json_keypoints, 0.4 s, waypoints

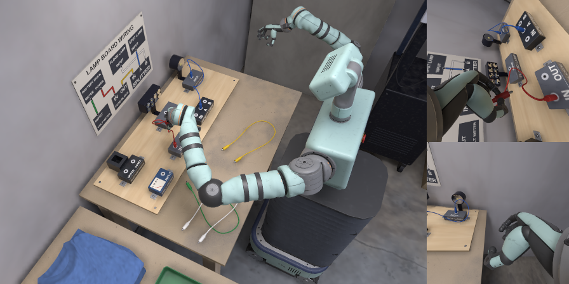R 470 -401 1082, 23 52 -82, 91 -41 0, 24, tips 13 14 90, 13 65 92, 5 36 62. L 640 184 1043, 40 26 -88, -56 83 -1, 3, tips 15 -27 91, 15 -46 92, 6 -38 52. Base. Camera 93 855 2120, 26 -51 -82, -89 -45 0
{"right": {"points": [442.3, -463.5, 1181.1, 449.8, -392.4, 1082.3, 489.8, -410.2, 1082.2], "thumb": [13.1, 14.1, 90.5], "index": [13.3, 64.7, 91.6], "middle": [4.8, 36.3, 62.1]}, "left": {"points": [591.5, 152.1, 1148.5, 633.5, 192.9, 1043.1, 646.2, 174.2, 1043.4], "thumb": [14.6, -26.8, 90.6], "index": [15.5, -46.3, 92.2], "middle": [5.5, -37.7, 51.9]}, "base": [0.0, 0.0, 0.000]}

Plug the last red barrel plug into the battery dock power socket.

{"right": {"points": [442.4, -463.6, 1181.2, 449.5, -392.7, 1082.2, 489.7, -410.6, 1082.0], "thumb": [12.7, 14.0, 90.9], "index": [12.9, 64.9, 91.5], "middle": [4.8, 36.9, 61.4]}, "left": {"points": [617.3, 226.0, 1115.3, 683.9, 277.2, 1029.0, 694.2, 260.1, 1029.2], "thumb": [18.1, -50.4, 75.5], "index": [21.0, -24.3, 71.7], "middle": [5.5, -37.7, 52.4]}, "base": [-0.1, 0.4, 0.000]}
